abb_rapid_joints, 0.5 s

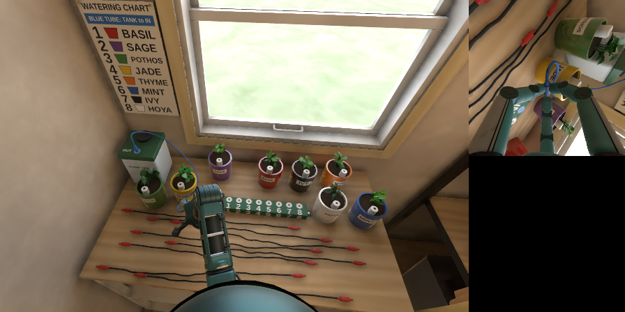R joints -19 11 101 14 -106 -2, 502 208 108, 58 45 -67, 69 17 71, 13, tips 0 -12 150, 11 6 151, -17 10 149. Torso joints 705. Base. Head 6 48. Camera 108 9 838, 66 7 -75, 11 -99 0
MoveAbsJ [-18.9,10.9,100.5,13.6,-106.2,-2.4], vmax, fine, tool0;
g_MoveTo 12.7;
Set_thumb [0.0,-12.1,150.3];
Set_index [11.1,6.4,150.7];
Set_middle [-16.6,9.6,149.3];
Set_torso [705.1];
Set_base [0.0,0.0,0.0];
Set_head [6.5,48.4];

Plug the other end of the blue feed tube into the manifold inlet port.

MoveAbsJ [-19.8,8.8,101.8,3.5,-99.7,-36.8], vmax, fine, tool0;
g_MoveTo 0.0;
Set_thumb [0.0,0.8,143.4];
Set_index [-6.9,-4.3,138.7];
Set_middle [-17.2,10.0,148.9];
